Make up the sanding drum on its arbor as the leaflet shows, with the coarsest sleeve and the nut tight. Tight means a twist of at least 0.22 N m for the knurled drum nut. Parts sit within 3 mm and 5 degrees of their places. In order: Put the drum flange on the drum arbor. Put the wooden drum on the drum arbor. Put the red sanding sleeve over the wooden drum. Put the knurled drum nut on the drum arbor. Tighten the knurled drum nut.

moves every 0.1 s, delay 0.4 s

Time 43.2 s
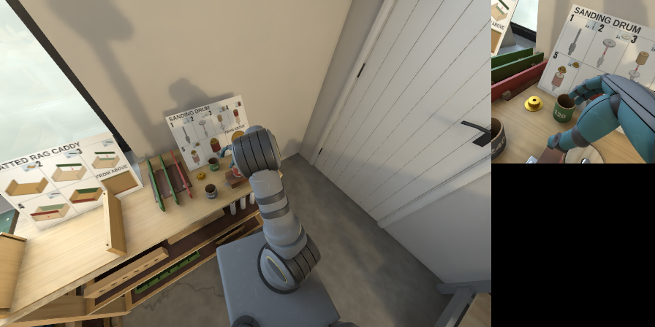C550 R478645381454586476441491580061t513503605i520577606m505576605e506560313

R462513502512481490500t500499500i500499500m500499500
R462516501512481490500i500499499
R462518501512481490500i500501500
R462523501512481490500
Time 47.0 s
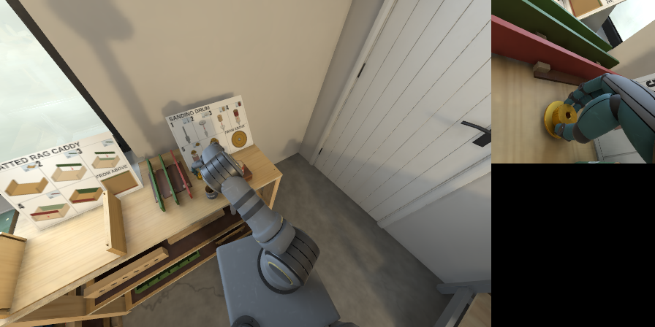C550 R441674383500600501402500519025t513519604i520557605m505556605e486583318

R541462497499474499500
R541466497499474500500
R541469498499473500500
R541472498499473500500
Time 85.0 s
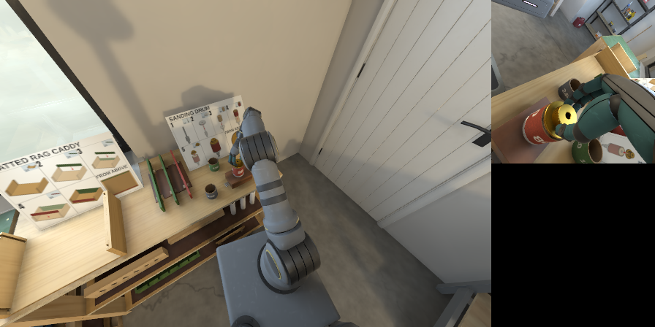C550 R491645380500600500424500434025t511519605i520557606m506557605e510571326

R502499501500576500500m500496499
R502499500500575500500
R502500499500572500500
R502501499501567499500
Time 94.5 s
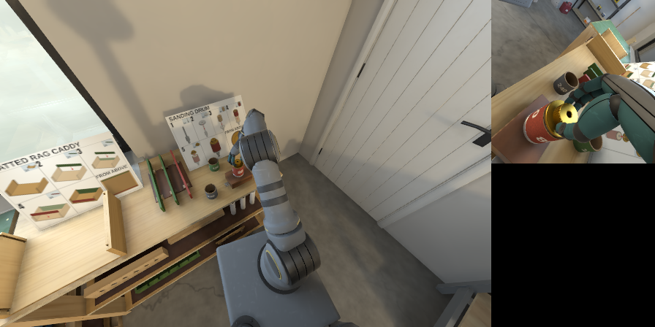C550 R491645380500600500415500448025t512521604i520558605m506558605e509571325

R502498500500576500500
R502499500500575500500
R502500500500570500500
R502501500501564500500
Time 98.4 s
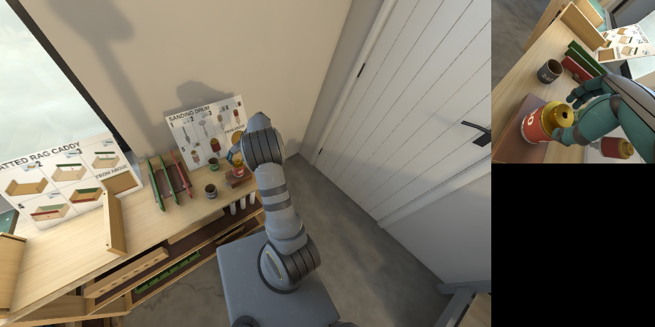C550 R491644380501600501404501472041t512512605i521566605m505566605e510564319

Rt500505500i500495500m500495500
Rt500505500i500495500m500495500
Rt500505500i500495500m500494500
Rt501506499i500497500m500497499
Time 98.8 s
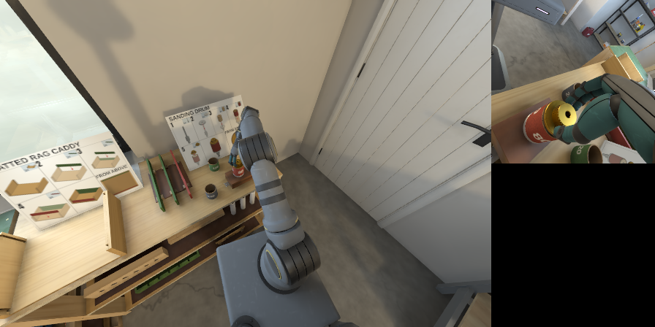C550 R492645380500600500440500420033t512516605i520562605m505562605e509575328

Rt502521493i499491497m499491496
Rt504534486i498484495m499485493
R500499500500510500500t505536483i497482493m499483492
R500499500500529500500t505536483i497479493m500481491
R500499500500548500500
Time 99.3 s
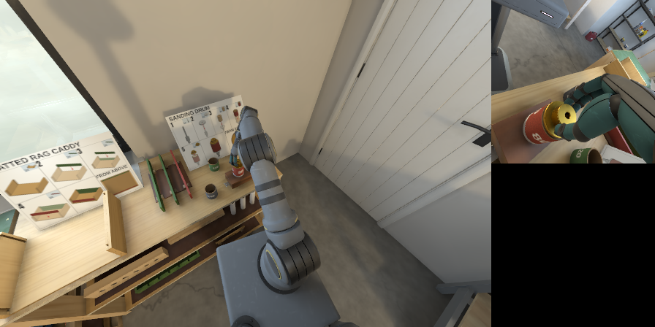C550 R492645380500600500442500418026t512519605i520558606m505558606e508575328

R500499501500560500500
R500499501500566500500
R501499501500568500500
R501499500500569501500
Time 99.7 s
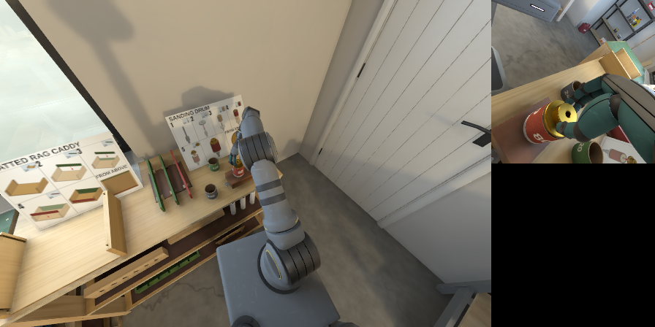C550 R491645380501600500430500428023t512522604i520558605m506557605e509574327

R501499500500568501500
R501499500500568500500t507537482
R501499500500568500500
R501499500500565500500
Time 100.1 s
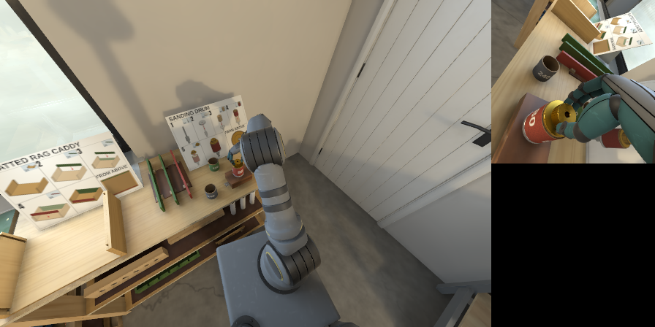C550 R491645380501600500400501491023t512521604i521557605m508557605e510563318

R501499500501558500500
R501500500501551500500
R501500501501546500500
R500500501501539500500
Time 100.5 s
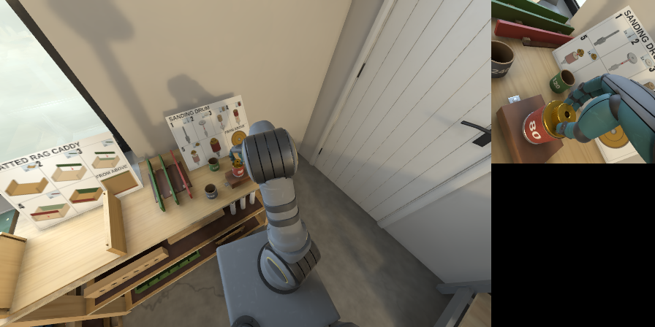C550 R491645380501600499415501553023t511521604i521557605m508557605e511553305

R499499502501530500500
R499499502501522499500
R499500502500517499500e460517485
R499499502500513499500t509537482
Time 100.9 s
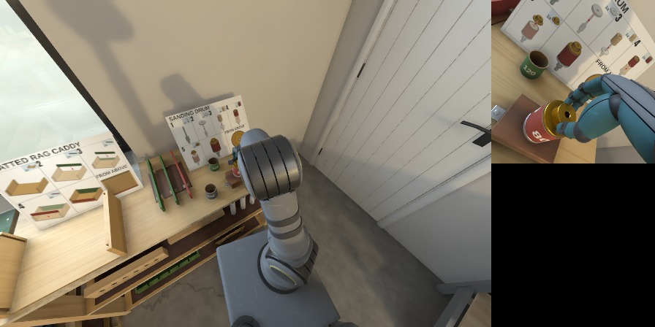C550 R492645380500600499466501594023t512521604i521557605m508557605e510550296

hold
hold
hold
hold
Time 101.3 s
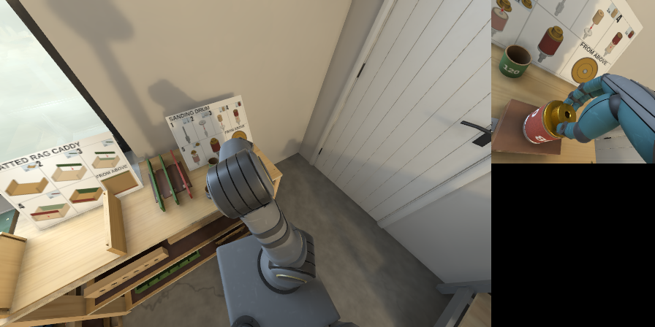C550 R492645380499600499492501600023t511521604i521557605m508557605e499553290

hold
Rt505523493i498489497m498489496
Rt500502500i500499500m500499500
Rt500499500i500501500m500501500
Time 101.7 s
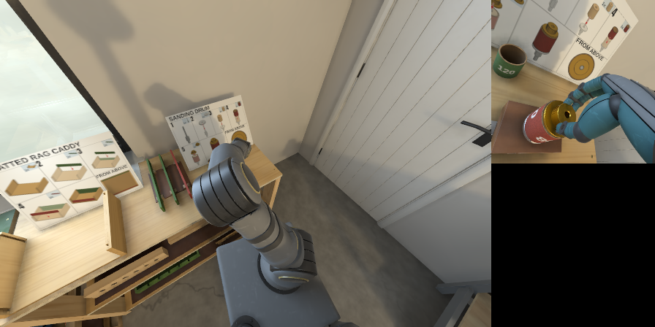C550 R492645380500600499497501600023t512521604i521557605m508557605e494556288

Rt500499500i500502500m501502500
Rt501499500i500502500m500502500
Ri500503500m500503500
Rt501494499i500507500m500507500
Rt502493499i499506500m499506500
Rm498504500
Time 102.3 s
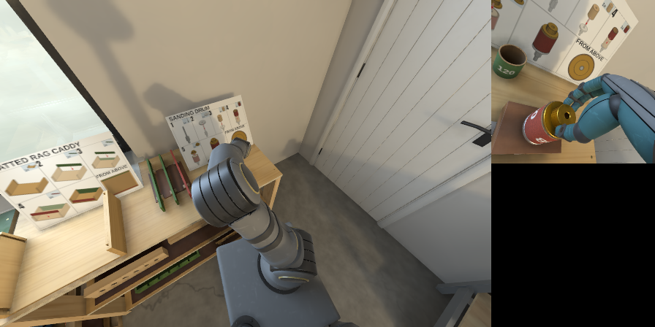C550 R492644380500600500497500600029t511517605i521558606m508559605e494556288

Rt501499500
hold
Rt500502501
hold
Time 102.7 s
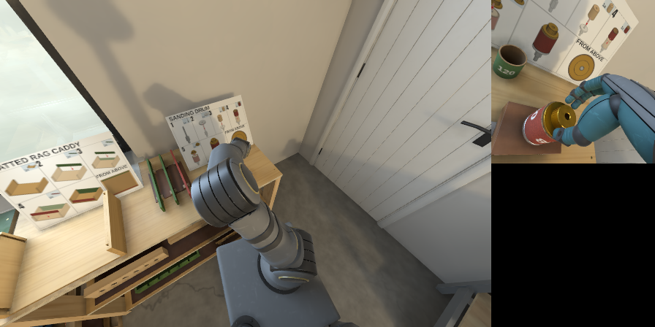C550 R492644380500600500496500600040t512512604i521565606m507565605e493556288

Rt500501500
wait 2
R501502500499484500500
R501502500499467500500
R501499501500451501500
R500494502502443501500
R499493502503452502500
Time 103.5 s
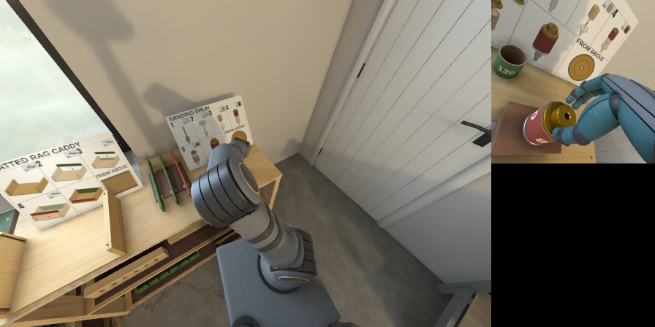C550 R492645380500600499496501600040t513513605i520565606m506566605e493556288

R499494502502469502500
hold
hold
hold
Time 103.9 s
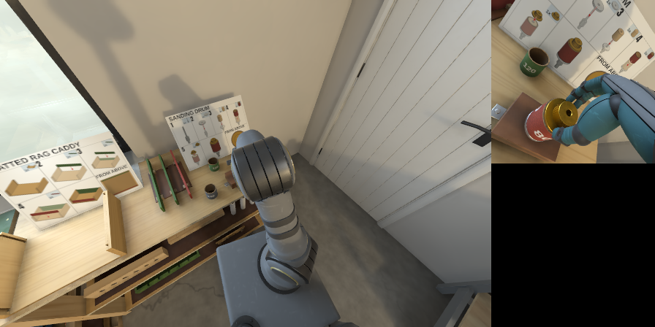C550 R492646380501600497456503590040t513513604i520566606m506566605e509551296

R500500500
R500500500500500500500
R499501500
R497503500t500501500i500498500m500499500
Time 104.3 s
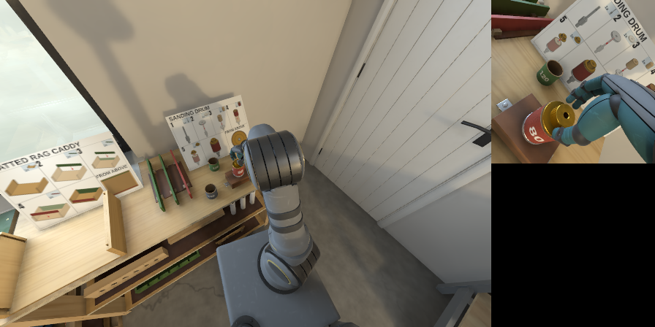C550 R492644380500600500434501575040t513513604i520566606m506566605e512551300

Rt500505500i500494500m500495500
Rm500495500
Rt500505500i500494500m500495500
Rt500499500i500493500m500495500
Ri500494500m500495500
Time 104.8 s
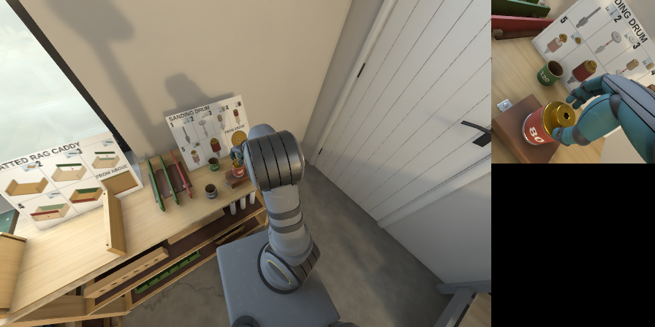C550 R491645380500600500434500575040t513513604i520565606m506566605e512551300

Ri500493500m500494500
Ri500499500m500494500
Rm500494500
Rt500505500i499495499m500498499
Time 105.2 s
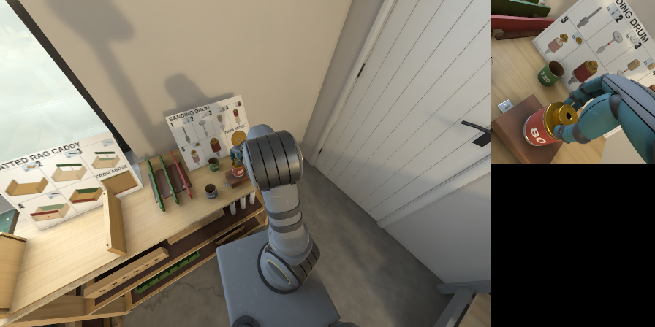C550 R491645380500600499434500575030t513516605i520558606m506560605e512551300

Rt502521496i498488496m499492496
Rt503531490i497484494m499488493
Rm499488494
Rt503530490i497483494m499486494
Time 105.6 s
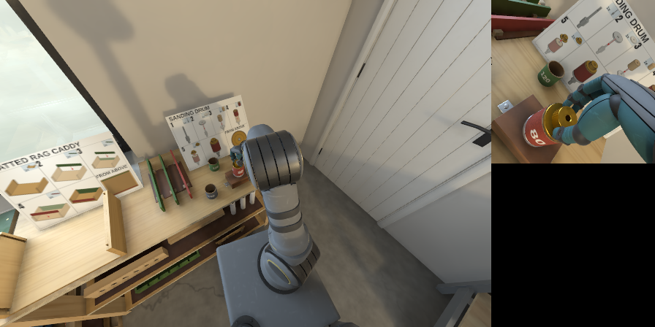C550 R491645380500600500434500575028t512513605i521555606m506554606e512551300

Rt503530490
Rt503531489
Ri497482493m500485493
R500500500500506500500t504532489
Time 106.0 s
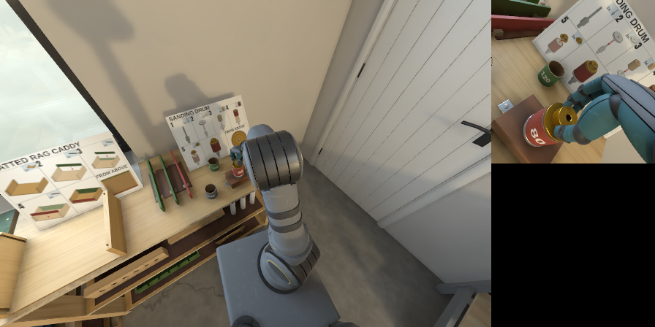C550 R491645380500600499434501575024t512516604i520552606m505553605e512551300

R500500500500513500500t504533488i497481492m500484492
R501500500500516500500
R501500501500514500500t505536485i497479491m500483491
R501500501500511500500t507538484m500481491
R501500501500510500500i496479491
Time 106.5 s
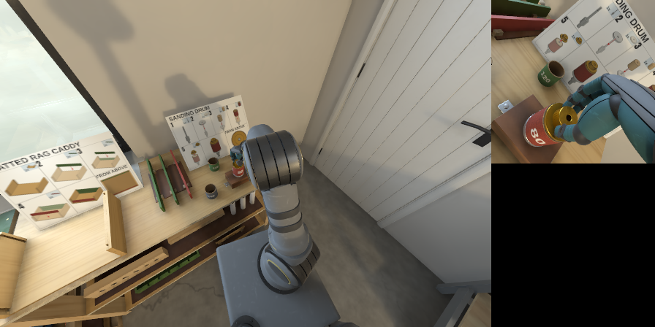C550 R491645380500600499434500575023t512517604i520552606m504553605e512551300

R501499501500509500500m500481490
R501500501500509500500t509538484i494482492
R501500501500508500500
R501499501500508500500
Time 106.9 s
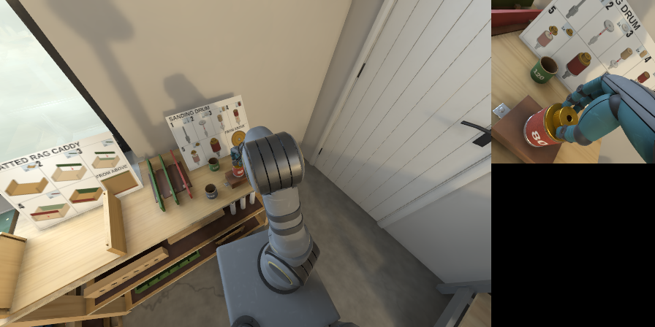C550 R491645380500600500445500584023t509517604i521551606m504554605e512550298

R500499500500508500500t510538483i490483491
R500499501500508500500
R500500501500508500500t511537484i490481490m504481490
R500500501500508499500
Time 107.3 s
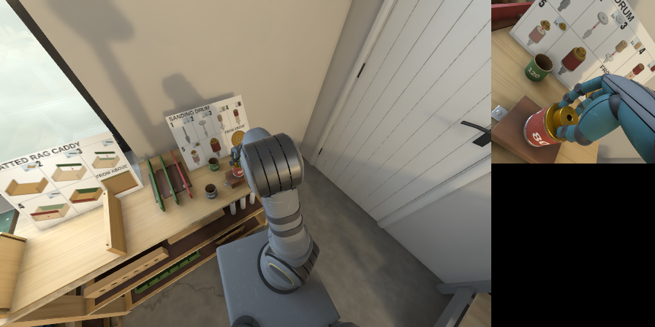C550 R491645380500600500454500589020t509518604i526547605m500553605e511550297

R500500500500508500500
R500500500500508500500i492478489m498480490
R500500500500508500500
R501500500500508500500t512538483
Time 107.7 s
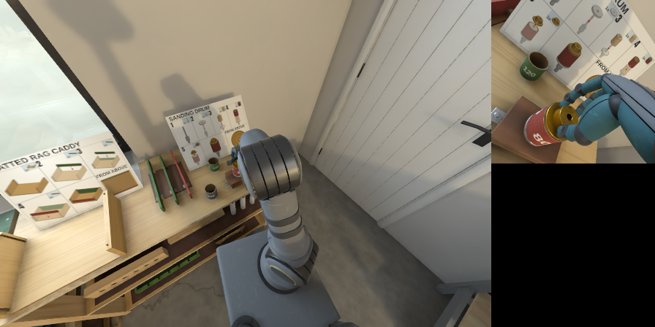C550 R491645380500600500461500592019t509519604i525549605m500553605e510550296

R502500501499508500500m503479488
R502500501499509500500
R502500501500509499500t503536484i496480490
R501500500500508499500m501480489
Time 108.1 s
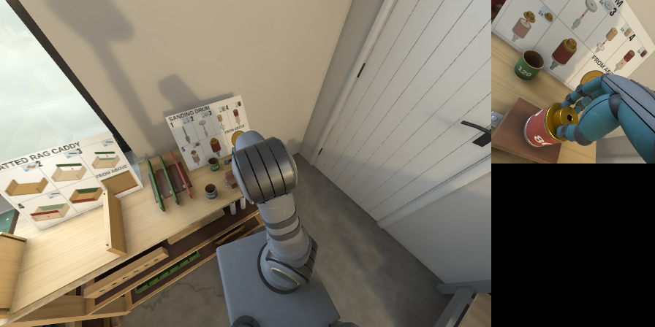C550 R491645380500600500470500595021t509518604i522550606m501554606e508550294

R503500499500508499500t496529486i497484493m499480491
R504499497500508500500t495515492i498486494
R504500497500508500500t495516492i498485494m500483492
R504500497500508500500t495518490i497483493m497481491
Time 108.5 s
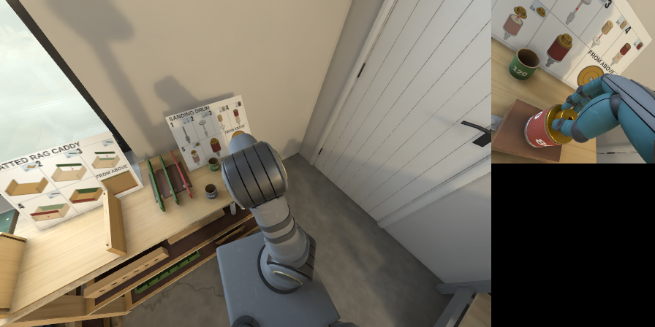C550 R491645380500600499478501597017t519521604i520548605m504553605e504552293

R504501496499508500500t495519489i496482492m497481490
R504501496499508500500i495481491m499480490
R504501495499506500500t495521488i495481490m498480489
Rt494522487i494481490m498480489
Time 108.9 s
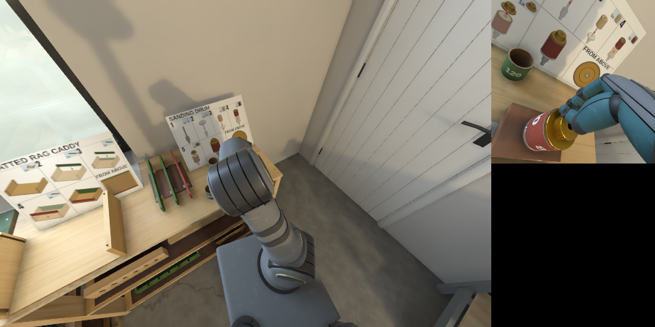C551 R488647375500600500488500599000t523540599i518542604m506547604e497556284

Rm498479488
Rt493522487i493482490
R504502495499501499500
Rm497479487
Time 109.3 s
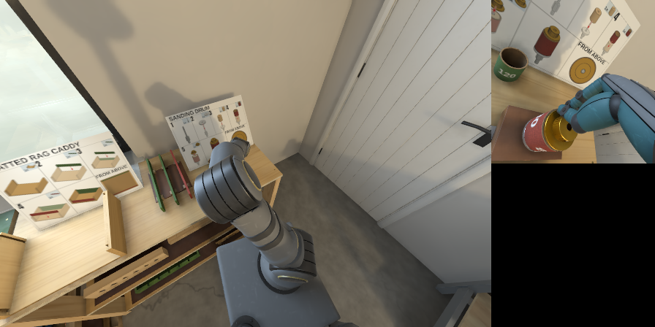C551 R488647375500600500496500600000t525539600i519540605m505546605e492558282

Rt492523486
Rt492521487m497480488
R503501494499500500500t491514492i494487493m497483491
Rt490507496i496490496m498487494
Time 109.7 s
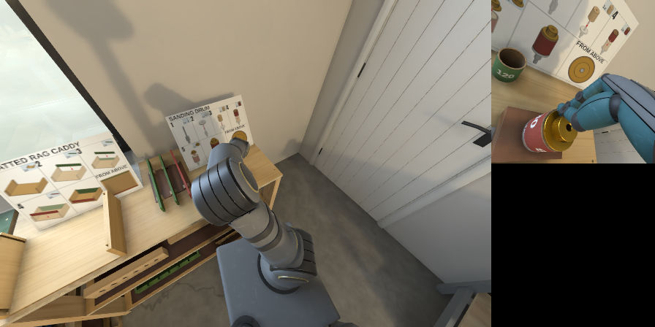C551 R489647375500600500497500600000t526540600i520539605m506545606e491559282

Rt489500499i496495498m498490496
R501499499500500500500t488493502i497500500m499493498
Rt489493501i497500500m500493497
hold
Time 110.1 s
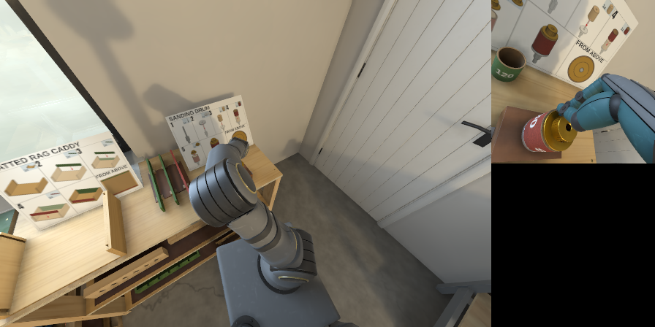C551 R489647375500600500498500600000t527540600i520539605m506545606e490559282

hold
Rt492495501
R501499499500500500500t493501500i499495498m499491495
Rt494514494i497488494m499484491
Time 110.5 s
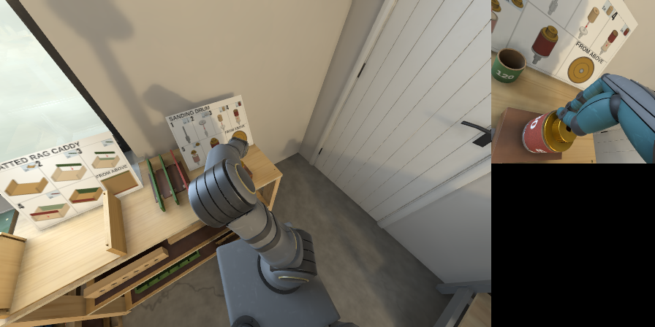C550 R490644381500600501497499600000t523535600i517541605m505546607e493557288

Rt497525486i494482490m498478486
Rt497527485
Ri490484491
Rt497525486i489482490
Ri489482490
R502499497t499522485i489482490
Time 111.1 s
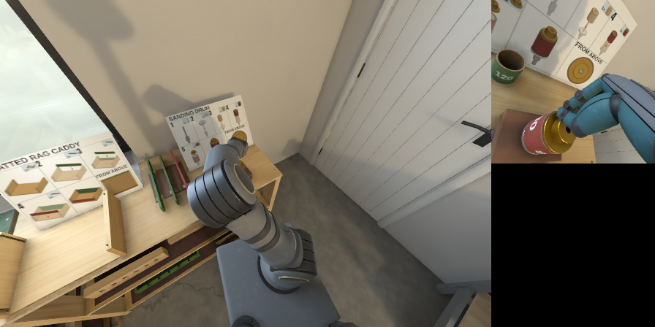C550 R490644382500600501498499600000t523535600i522540605m504544607e492557288

Rt498515490i492487494m498488491
Rt499489502i499506502m500506498
Rt498469506i501527504m501523500
Rt498465506i500530503m501525501
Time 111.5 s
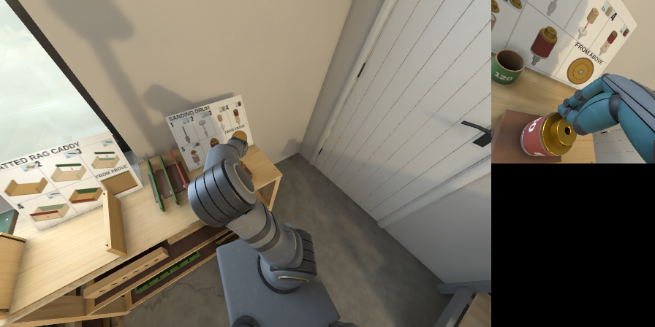C551 R488647376500600501498499600000t519540599i524543606m505541606e489559282

Rt498468506i499522501m499521501
Rt498469505i498512499m499509500
Rt498471503i498504498
Rt498472502
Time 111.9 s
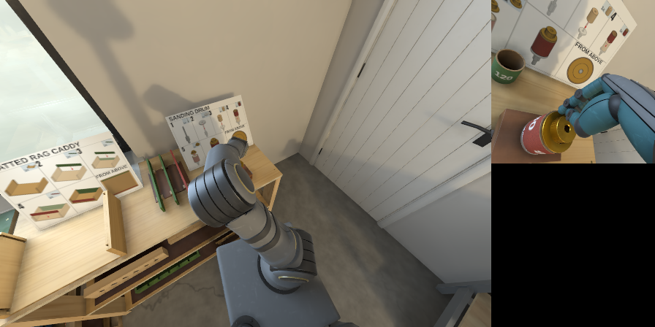C550 R490644382500600502497498600000t514540597i523547607m506549605e492557288

R500507497t498474501
Rt498477500
Ri500499500
Rt498481499i500499499
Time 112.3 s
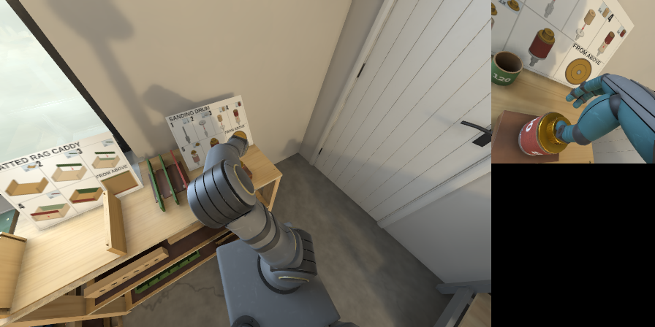C550 R490643383500600502498498600035t514521601i521569607m505569606e492557288

hold
Rt498482499
Rt497483499
R501510495499488500500t497484499
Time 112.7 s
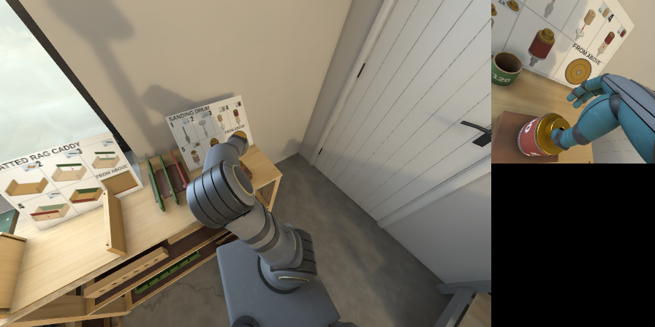C550 R490642383500600501498499600046t514510604i520570606m505569606e491557288

R502511494499473500500
R503510494500458499500t497485499
R502509495501446499500
R501508496503444500500t491484499
R501507499504458501500t490483499
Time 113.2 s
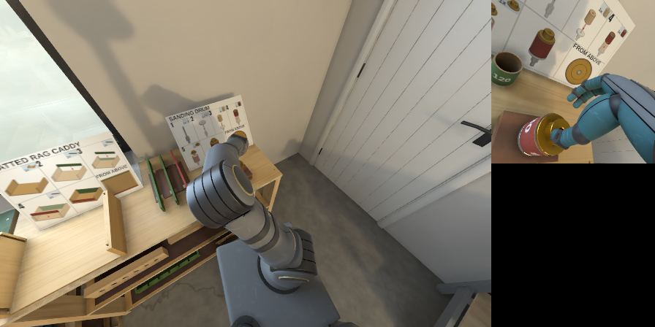C550 R490642383500600501498499600046t514510604i520569605m505569606e492557289

R502507500504475502500t489483499
Rt490485499
hold
Rt492489500
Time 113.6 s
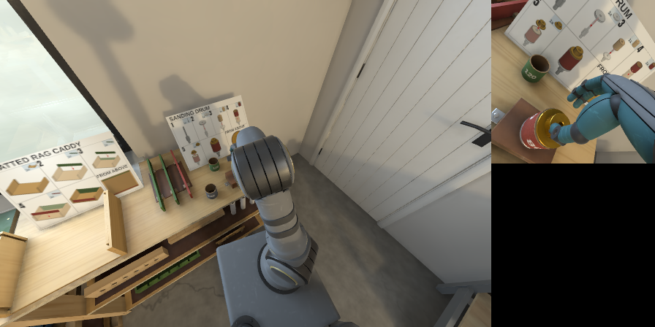C550 R490643382502600497450504587042t519514603i520569605m505569606e509551298

Rt498499501
Rt504508502
Rt505508502
hold
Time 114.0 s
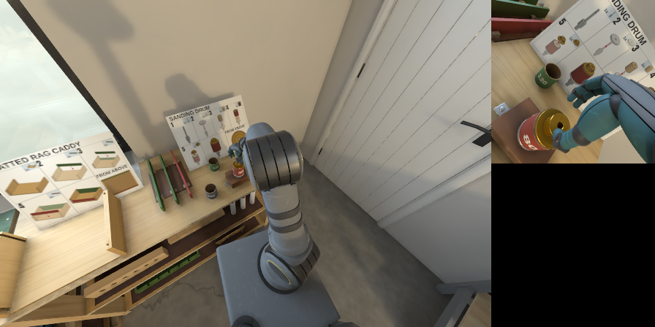C550 R491644381501600499433502575050t511506602i520569605m505569606e512551301

R500500499
R501502498t501502500
R502503497t501504500i500495500m500495499
R502503497t501505500
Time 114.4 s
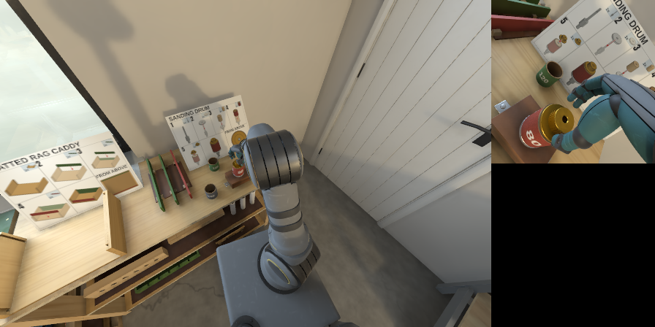C550 R491644381500600500433500574050t510506604i520569605m505569606e512551301

Rt500505500i500495500m500495500
Rt500504500i500495500m500495500
Rt500504500m500496500
Rt500504500i500496500m500495500
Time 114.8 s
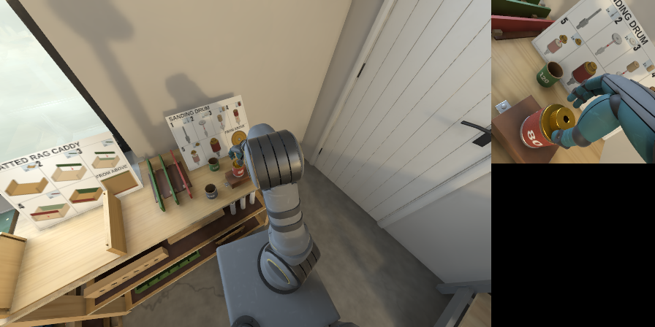C550 R491645381500600500433500574045t512510604i520568605m505568605e512551301

Rt500504500i500496500m500495500
Rt500499500i500496500m500495500
Ri500496500m500495500
Ri500496500m500501500
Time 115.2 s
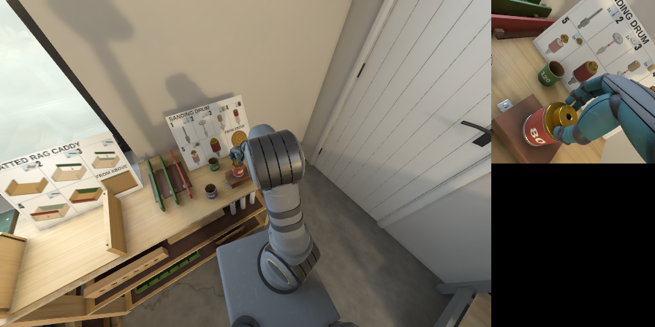C550 R491645380500600500433500574033t513515604i520561605m505561605e513551300

Ri500496500m500502500
Ri500496500
Rt501506499i499499499m500497499
Rt501517496i499495498m500492497
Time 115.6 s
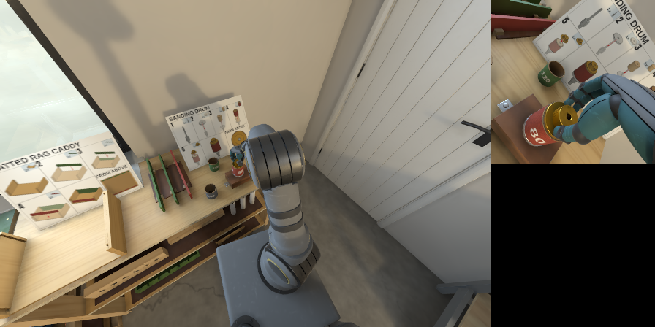C550 R491645380500600500433500574029t512515605i520557605m505556605e513551300

Rt502520496i499493498m500491497
Rt502520495i499491497m500491497
Rt502522494i498489496m499489496
Rt502525492i497487495m499487495
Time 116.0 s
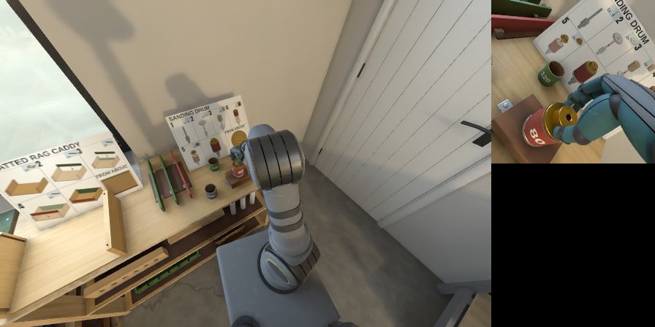C550 R491645380500600500433500574027t513516604i520554605m505556605e513551300

Rt502526492i498487496
Rm500488495
R501499501500504500500
R501500501500511500500
R501500501500516500500
R500500501500515500500
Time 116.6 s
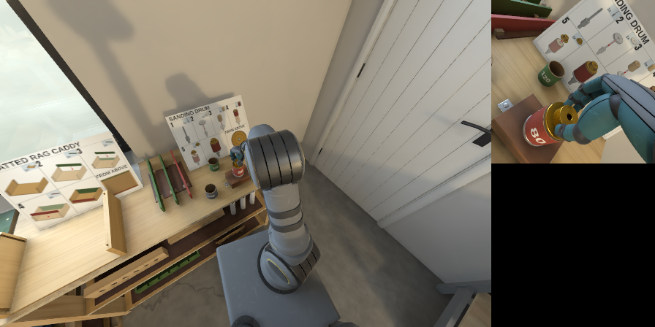C550 R491645380500600500433500574024t513518604i520554605m505555605e513551300

R500500500500512500500
R500500501500510500500
R501499501500509500500
R501499501500508500500
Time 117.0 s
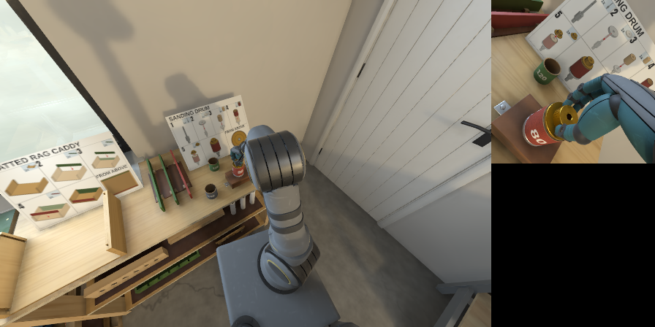C550 R491645380500600500441500581023t511518604i521553605m506555605e513551299

R501500501500508500500t505526492
R501500500500508500500
R500500500501508500500
R500500500501508500500
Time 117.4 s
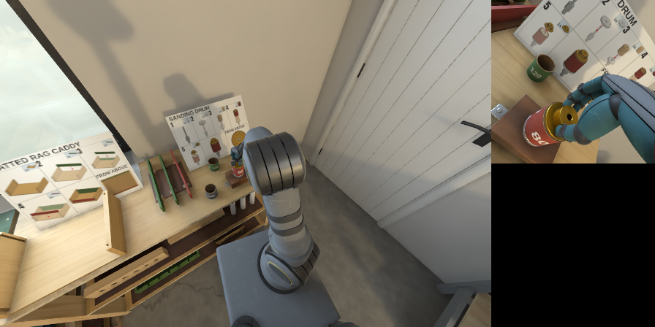C550 R491645380500600500450500586023t511518604i521553605m506555605e512550298

R500499501500508500500
R501499501500508500500
R500500501500508500500
R501500501500508500500
